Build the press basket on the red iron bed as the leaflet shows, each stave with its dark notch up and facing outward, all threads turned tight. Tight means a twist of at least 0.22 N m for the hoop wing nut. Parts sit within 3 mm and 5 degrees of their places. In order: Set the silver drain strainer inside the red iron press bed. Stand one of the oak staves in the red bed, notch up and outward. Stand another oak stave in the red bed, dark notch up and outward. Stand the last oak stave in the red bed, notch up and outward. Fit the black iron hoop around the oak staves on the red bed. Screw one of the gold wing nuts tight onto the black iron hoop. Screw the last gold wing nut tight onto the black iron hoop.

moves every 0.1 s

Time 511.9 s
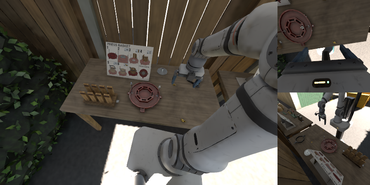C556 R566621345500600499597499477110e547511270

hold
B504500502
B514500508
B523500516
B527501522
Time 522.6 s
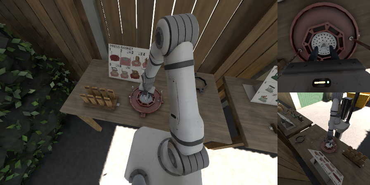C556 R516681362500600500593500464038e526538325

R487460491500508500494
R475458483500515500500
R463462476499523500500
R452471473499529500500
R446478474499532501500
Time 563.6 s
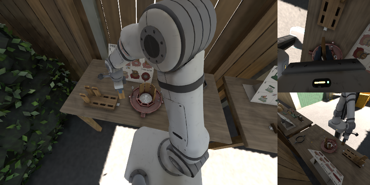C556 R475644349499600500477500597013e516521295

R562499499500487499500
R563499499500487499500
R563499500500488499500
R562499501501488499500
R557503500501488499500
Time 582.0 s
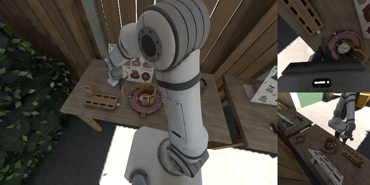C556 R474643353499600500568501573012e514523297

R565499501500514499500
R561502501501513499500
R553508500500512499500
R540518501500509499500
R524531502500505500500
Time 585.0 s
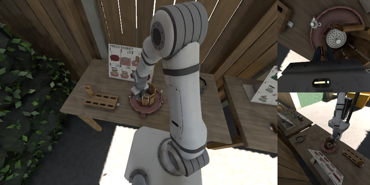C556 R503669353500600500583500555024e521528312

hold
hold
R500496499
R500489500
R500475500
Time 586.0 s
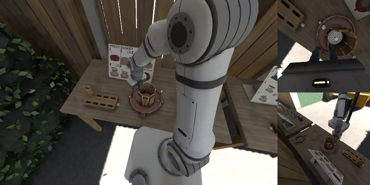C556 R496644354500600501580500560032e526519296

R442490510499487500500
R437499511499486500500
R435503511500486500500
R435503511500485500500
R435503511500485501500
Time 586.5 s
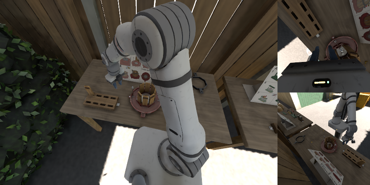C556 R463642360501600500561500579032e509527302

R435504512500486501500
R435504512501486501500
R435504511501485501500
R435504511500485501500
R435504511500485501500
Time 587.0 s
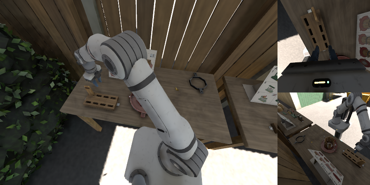C556 R428644367501600500538500593032e489544310

R440508511500487501500
R448513509500489501500
R462523507500491501500
R477535505501495500500
R490541503501498500500
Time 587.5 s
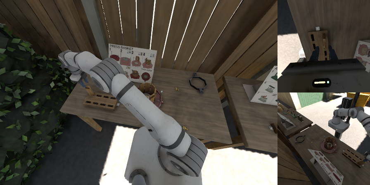C556 R404655371501600500520500598032e473569315

R497540501500499501500
R500533501
R500525501
R500515500
R500506500
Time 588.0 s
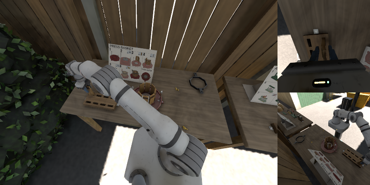C556 R403671371500600500519500598032e470577317

hold
hold
R500500500
hold
hold
hold
R500500500500500500468
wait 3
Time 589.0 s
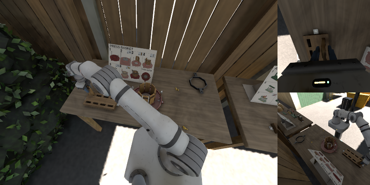C556 R403671372500600500519500598023e470577317

hold
hold
hold
hold
R500495500
R500488500
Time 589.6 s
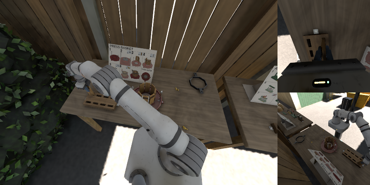C556 R403671372500600500519500598013e471577317

R502475499
R504459499500501500500
R512452499500506500500
R526456499500512500500
R542463498500519500500
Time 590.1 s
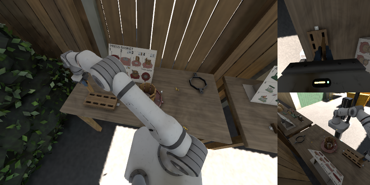C556 R409651371500600500528500596013e477562314

R554470497499525499500
R561475496499528499500
R563477497500529499500
R563476497500529500500
R563476497499529500500
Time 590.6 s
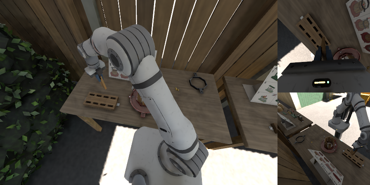C556 R440637369499600501571500570013e498536308

R563476497499529499500
R563476497499528499500
R562476497500528499500
R563476497500529499500
R562481497500529500500
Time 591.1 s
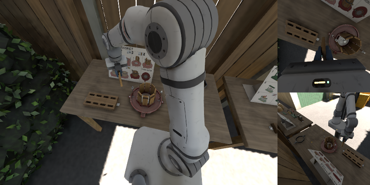C556 R474624367500600500597500524013e519521297

R561488498499528500500
R554503498499525499500
R542522499500520499500
R527541500500513499500
R515555501500507499500
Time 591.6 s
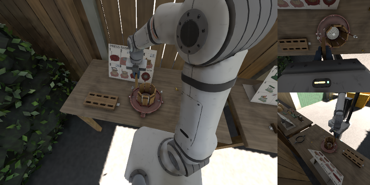C556 R499630366500600500599500484013e529518295

R507561501500503500500
R502559500
R500547500
R500530500
R500515500
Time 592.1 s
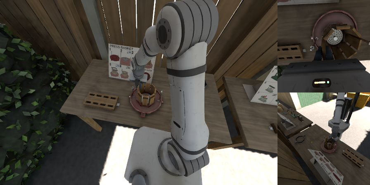C556 R501657365500600500598500481013e524527309

R500506500
hold
hold
hold
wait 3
R500505499
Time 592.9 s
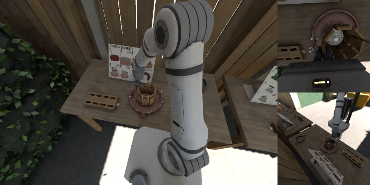C556 R501659366500600500598500481013e523527311

R500510499
R500513500
R500514500
R500514500
R500513500
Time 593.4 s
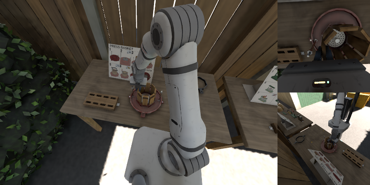C556 R501665365500600500598500481013e521531315

R500511500
R500508500
R500505500
hold
hold
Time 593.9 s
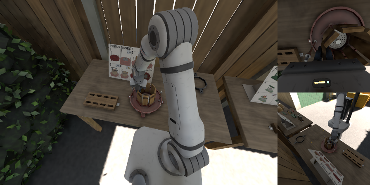C556 R501669366500600500598500481013e520533317

R500500500500501500519
hold
hold
hold
hold
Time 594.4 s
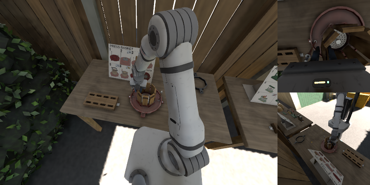C556 R501669365500600500598500480031e520533317

hold
R500496499
R500489499
R501476500
R501460500
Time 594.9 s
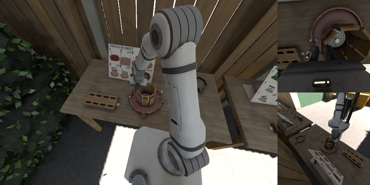C556 R501664365500600500598500480032e522530314

R506450500500504500506
R515448501500509500500
R529457504500517500500
R541472507499525500500
R552489508499532500500
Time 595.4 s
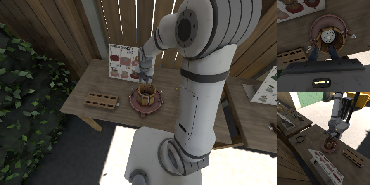C556 R513641367500600500590500457038e532520300

R559504509500536500500
R562512510500538499500
R563515510500539499500
R563516510500539500500
R563517510500539500500
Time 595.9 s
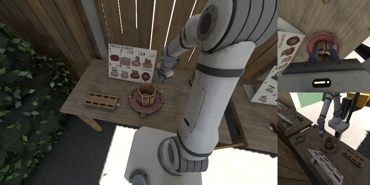C556 R546646372499600500541500409038e545522305

R563517510500539499500
R563516510500538499500
R563516510500538500500
R564516510500539500500
R564516510500539499500
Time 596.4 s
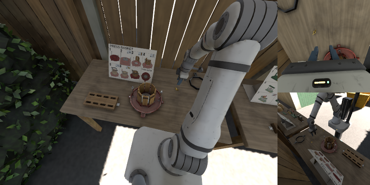C556 R579655377499600500469499405038e561529314

R563516510500539499500
R562516509500538499500
R563516509500538499500
R563516510500539499500
R563516510500539500500
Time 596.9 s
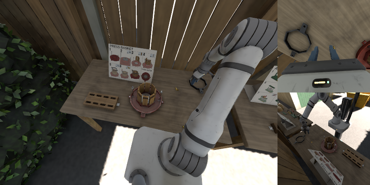C556 R613663381500600499414499450038e580541322

R560518510501537500500
R555520509501533499500
R543526507500526499500
R527535505500517499500
R514536503500509499500
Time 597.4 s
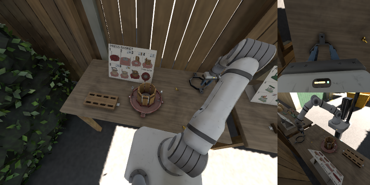C556 R639676385500600500400500502038e596558327

R505527501
R500515500
R499506500
hold
hold
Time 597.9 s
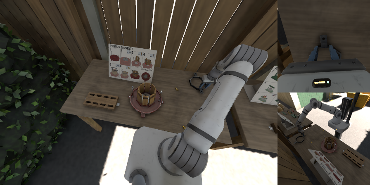C556 R640684385500600500400500504038e598564329

hold
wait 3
R499506498
R499512497
R499520497500501500500
R500524499
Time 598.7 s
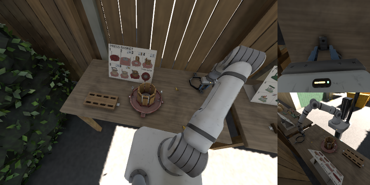C556 R640689384500600500400500505038e599566330

R500520501
R500511503
hold
R500501501
hold
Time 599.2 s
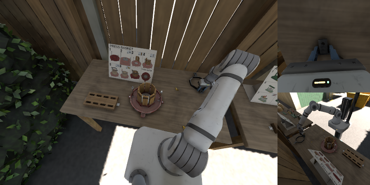C556 R640695385500600500400500505038e600570332

hold
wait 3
R500500501500500500462
hold
hold
hold
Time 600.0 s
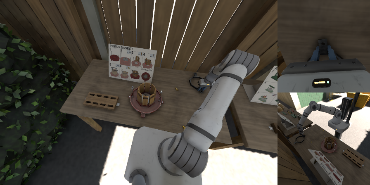C556 R640695385500600499400500505026e600571332

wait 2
R500496500
R500490500
R500479500501500500500
R500467500
R500465499
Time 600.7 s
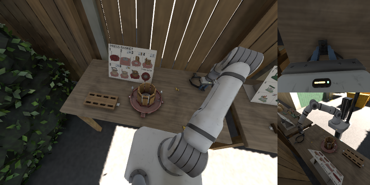C556 R640687385500600499400500505026e598566330

R500473500
R499485500
R500493500
R500497500
hold
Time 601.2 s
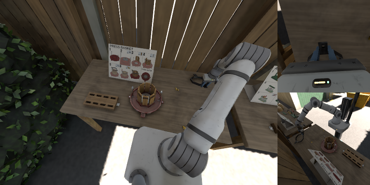C556 R640680385500600499400500505026e597561328

R500498500
R500498500501500500500
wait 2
R500504500
R500510500501500500500
R500516500
R500520500
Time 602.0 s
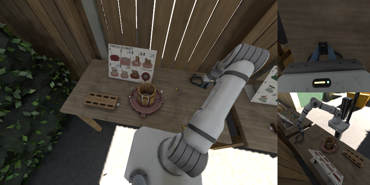C556 R640684385500600501400500505026e598563329

R500521500
R500519500
R500517500
R499514500499500500500
R499507500
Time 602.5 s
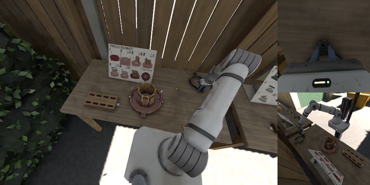C556 R640694385500600500400500505026e599570332

hold
R500499500
hold
R500500499500500500512
hold
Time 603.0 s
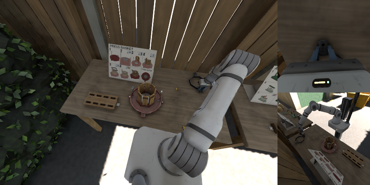C556 R640695385500600500400500505032e600570332

hold
R500499500
hold
R500494500
R500487500
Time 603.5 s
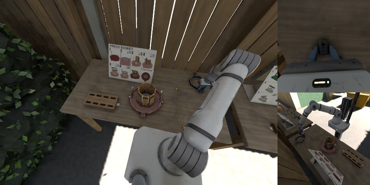C556 R640693385500600500400500505038e599570332

R500477500
R500470499
R500471500
R500479500
R499492500
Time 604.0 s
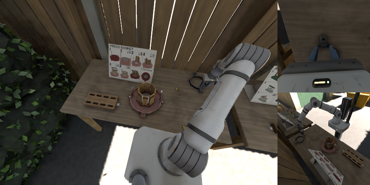C556 R640681385500600500400500505038e597561328

R500502500
R500509500
R500511500
R500507500
R500503500
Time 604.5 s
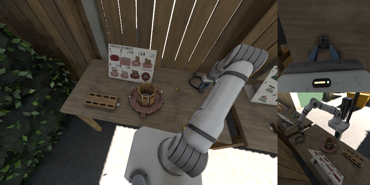C556 R640684385500600500400500505038e598563329

hold
hold
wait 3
R500505500
R500512500
R500520500
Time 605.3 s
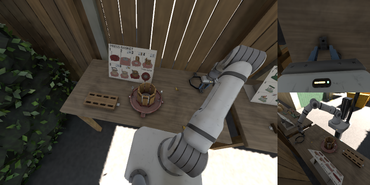C556 R640686385500600500400500505038e598565330

R500524501
R500519502
R500510504
R500503503
R500501501
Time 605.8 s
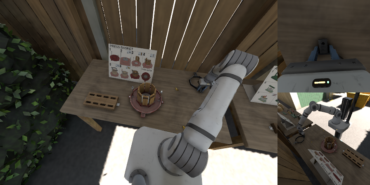C556 R640695386500600500400500505038e600571333

hold
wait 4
R500500500500500500462
hold
hold
hold
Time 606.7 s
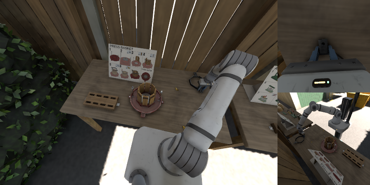C556 R640695386500600500400500505027e600571333

hold
hold
R500496500
R500490500
R500479501
